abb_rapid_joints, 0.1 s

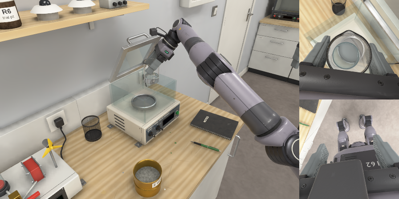R joints 145 -2 -102 64 145 -103 67, 340 28 395, 0 0 -100, 0 -100 0, 94. L joints -44 142 33 48 91 -92 -99, 511 604 329, 1 63 -77, 100 0 1, 73. Torso joints 349. Camera -318 659 708, 83 -6 -55, -7 -100 -1
T_ROB_R: MoveAbsJ [145.4,-1.7,-101.6,64.4,145.5,-103.3,67.1], vmax, fine, tool0;
T_ROB_R: g_MoveTo 94.0;
T_ROB_L: MoveAbsJ [-44.1,141.6,33.0,47.6,91.4,-91.6,-99.1], vmax, fine, tool0;
T_ROB_L: g_MoveTo 73.3;
Set_torso [349.3];

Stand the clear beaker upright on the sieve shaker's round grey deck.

T_ROB_L: MoveAbsJ [-44.1,141.0,32.8,49.1,91.2,-91.0,-97.9], vmax, fine, tool0;
T_ROB_L: g_MoveTo 65.8;
